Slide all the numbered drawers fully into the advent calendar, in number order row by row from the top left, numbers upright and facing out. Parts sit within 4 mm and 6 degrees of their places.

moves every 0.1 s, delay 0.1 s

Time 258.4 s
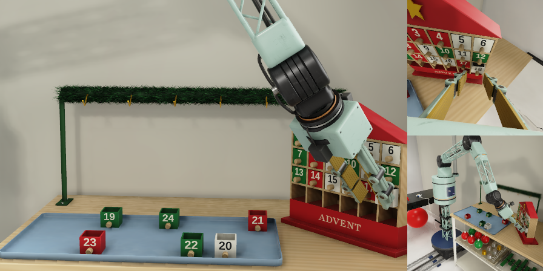C509 R582577567554574542562500421054e468421554

R490511511
R498507509
R505501507
R507499506
R507499506
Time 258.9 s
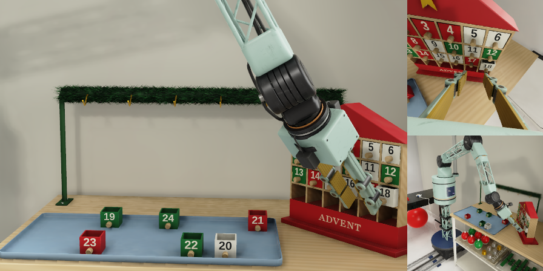C509 R580580571553574542562500421054e469423556

R506499505
R504500504
R502500502
hold
hold
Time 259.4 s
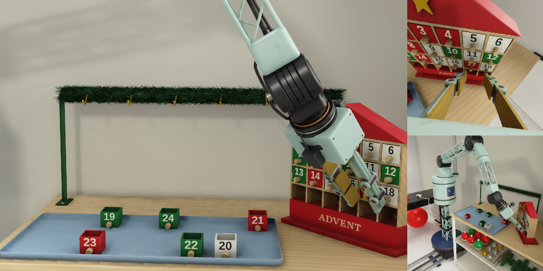C509 R582580573553574542562500421054e470423558

hold
R495499496
R488498491
R477497487
R467497487
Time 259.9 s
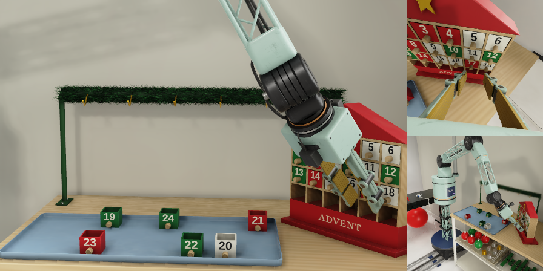C509 R579580571553574541562500421054e468420555

R457498493500497501500
R450499500500495501500
R446501507501493501500
R446501511501490502500
R446502514501488502500
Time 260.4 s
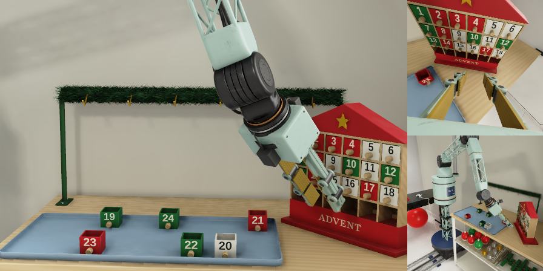C509 R554579570552573544566498425054e462409549

R447503515501487502500
R446503516501486502500
R446503515501486502500
R447503516501487503500
R447502516501487503500
